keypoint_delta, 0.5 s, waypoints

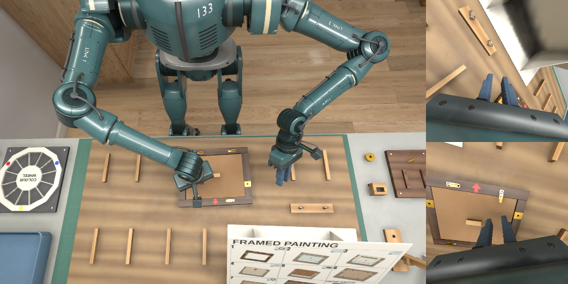R -97 840 169, -1 100 -1, -91 -1 -41, 20. L 179 819 172, -1 79 -61, -73 -43 -54, 20. Base. Camera 923, -5 94 35, 100 5 0

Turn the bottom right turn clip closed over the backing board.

R504493562483501518515501482 L500500500 B500500500
